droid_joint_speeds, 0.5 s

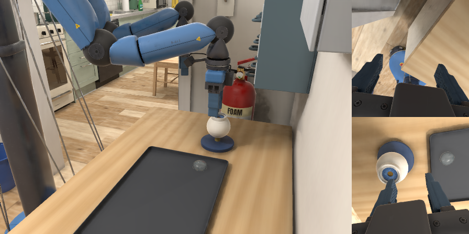R joints 3 24 80 0 -104 18, 581 -237 147, 1 0 -100, -36 -93 -1, 52. L joints -11 16 96 0 -113 11, 516 129 169, 0 0 -100, 0 -100 0, 94. Torso joints 758. Base. Camera 421 -995 473, 5 91 -42, 100 -6 0

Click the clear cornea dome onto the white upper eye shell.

[0.34, -0.22, 0.03, -0.01, 0.18, -0.34, 0.44, 0.00, 0.00, 0.00, 0.00, 0.00, 0.00, 0.00, 0.000, 0.000, 0.000, 0.000]
